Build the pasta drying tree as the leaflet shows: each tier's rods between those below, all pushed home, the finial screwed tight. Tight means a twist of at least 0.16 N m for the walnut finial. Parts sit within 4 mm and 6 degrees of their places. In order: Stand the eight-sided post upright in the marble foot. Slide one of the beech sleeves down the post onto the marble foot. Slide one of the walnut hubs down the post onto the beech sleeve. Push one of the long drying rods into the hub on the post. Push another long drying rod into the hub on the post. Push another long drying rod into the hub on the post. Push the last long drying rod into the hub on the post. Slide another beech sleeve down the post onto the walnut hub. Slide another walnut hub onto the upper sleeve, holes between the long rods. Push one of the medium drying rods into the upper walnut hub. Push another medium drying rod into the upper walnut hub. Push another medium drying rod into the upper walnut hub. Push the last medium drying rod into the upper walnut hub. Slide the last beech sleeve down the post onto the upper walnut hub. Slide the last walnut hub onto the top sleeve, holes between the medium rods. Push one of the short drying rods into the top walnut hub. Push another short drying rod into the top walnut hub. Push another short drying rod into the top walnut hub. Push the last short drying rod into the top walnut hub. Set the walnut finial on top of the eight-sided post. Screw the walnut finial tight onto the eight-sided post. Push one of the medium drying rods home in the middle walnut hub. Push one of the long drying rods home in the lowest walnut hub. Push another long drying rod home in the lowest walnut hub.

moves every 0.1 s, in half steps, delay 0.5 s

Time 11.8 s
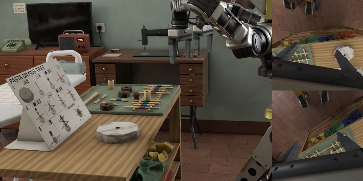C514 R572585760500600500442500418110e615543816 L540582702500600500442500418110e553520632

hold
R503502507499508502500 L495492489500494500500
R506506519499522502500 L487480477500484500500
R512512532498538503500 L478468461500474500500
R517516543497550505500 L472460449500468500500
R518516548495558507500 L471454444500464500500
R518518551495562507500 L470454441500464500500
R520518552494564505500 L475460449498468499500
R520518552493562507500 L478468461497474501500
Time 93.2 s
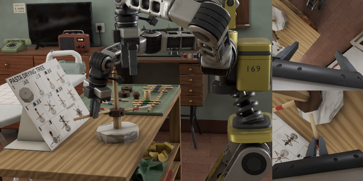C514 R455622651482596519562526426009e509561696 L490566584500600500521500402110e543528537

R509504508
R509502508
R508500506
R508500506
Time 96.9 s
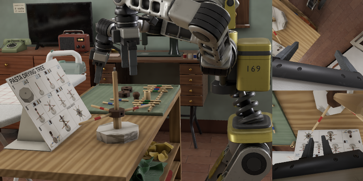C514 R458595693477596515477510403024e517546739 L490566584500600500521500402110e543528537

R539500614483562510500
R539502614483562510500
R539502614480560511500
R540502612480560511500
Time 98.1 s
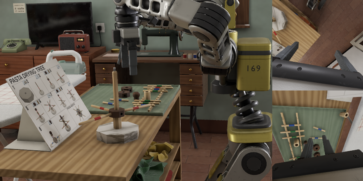C514 R481594762471595513405470502029e561554780 L490566584500600500521500402110e543528537

R554546595479560510500
R554546595479560510500
R554546598479560510500
R553546597477560509500
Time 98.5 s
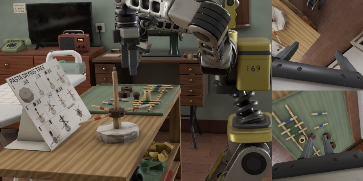C514 R491601784469594512418467547029e578560783 L490566584500600500521500402110e543528537

R554548595477560509500
R554548595477560509500
R555546593479558510500
R551542588480554508500
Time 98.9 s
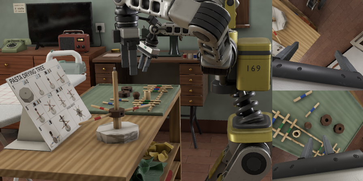C514 R503611805467594510450473583029e590563783 L490566584500600500521500402110e543528537

R539532570483544508500
R525522549488530504500
R515512525494516501500
R504504508
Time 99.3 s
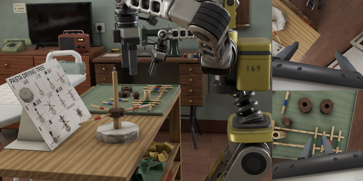C514 R514621826465593509493488599029e595564783 L490566584500600500521500402110e543528537

hold
hold
R494524501
R492548502
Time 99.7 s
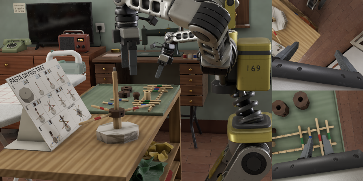C514 R522627839464593508522500597029e592565783 L490566584500600500521500402110e543528537

R492560502500500500500
R493556503
R496546502
R497534501
R500518500
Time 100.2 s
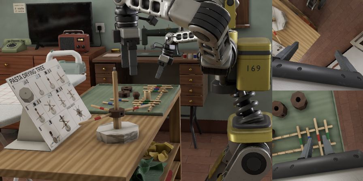C514 R522629840464593509523500597029e591565783 L490566584500600500521500402110e543528537

hold
hold
R500500500500500500471
hold
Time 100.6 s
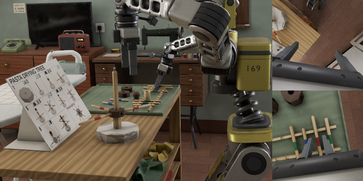C514 R520642840464593509523500597029e585568783 L490566584500600500521500402110e543528537

hold
hold
hold
hold
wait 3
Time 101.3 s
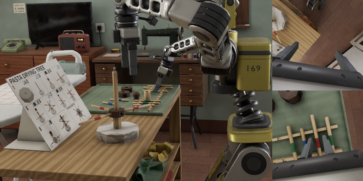C514 R520643840464593509523500597029e585569783 L490566584500600500521500402110e543528537

hold
R501474498
R498448492500502500500
R495438468499504502500
R490446440499506502500
R485458412496508502500
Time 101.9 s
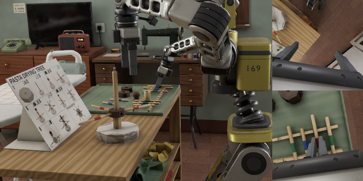C514 R520643840464593509523500597009e585569783 L490566584500600500521500402110e543528537

R481466390496510502500
R480472380496510502500
R480472377493510503500
R480472377493510503500
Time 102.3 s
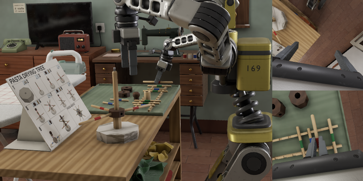C514 R519632833463593510526500597009e594565783 L490566584500600500521500402110e543528537

R480472377494510501500e511502498
R480474377494512501500e499504502
R478472376493512503500e487502505
R478472376493510503500e475502507
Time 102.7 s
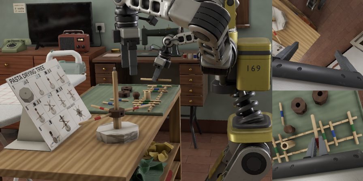C514 R516626812463592511532502595009e602563781 L490566584500600500521500402110e543528537

R480474377495510504500
R480474377496512502500
R480476377494512501500
R480480377494512501500
